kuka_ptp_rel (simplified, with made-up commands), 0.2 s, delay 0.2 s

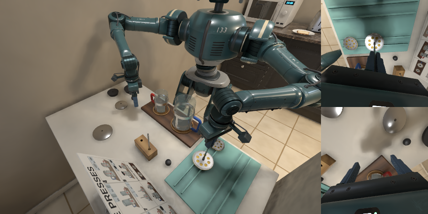R joints 103 50 -118 109 -88 70 100, 430 -230 911, 0 0 -100, -68 -73 0, 90. L joints 82 41 -83 90 -96 92 109, 509 210 948, 0 0 -100, 87 -49 0, 5. Torso joints 405. Base. Camera 862 225 1424, -61 -40 -68, -55 83 0

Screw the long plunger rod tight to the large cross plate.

R: PTP_REL {A1 -0.10, A2 -0.03, A3 -0.05, A4 -0.01, A5 -0.10, A6 -0.10, A7 0.05}
L: PTP_REL {A1 0.02, A2 0.06, A3 -0.21, A4 0.05, A5 0.04, A6 -0.21, A7 -25.97}
L: GRIP(0.0)
SET_torso({t1 1.0})
